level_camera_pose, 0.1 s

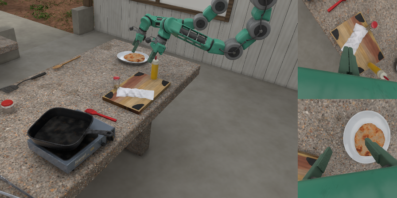R -59 793 1919, -38 92 10, -2 -11 99, 100. L 47 664 1390, -39 91 -9, -23 0 97, 0. Base. Camera 1706, 4 55 83, 100 -7 0
R485698730462592510498489599100 L512666598461591491477500597000 B500500500

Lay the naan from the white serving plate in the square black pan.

R485705739461591514516491598100
